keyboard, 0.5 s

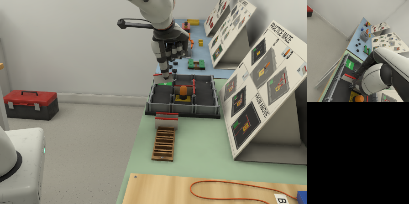R 46 351 1021, 11 99 7, 20 -9 97, 0, tips 21 55 176, 24 75 178, 9 64 90, -14 60 80, -31 59 73. Camera 442, 0 41 91, 100 -1 0

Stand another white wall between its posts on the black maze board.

> d1 f12 w1 e1 j1 thumb 1 1 0 middle 0 1 -1 ring 0 1 -1
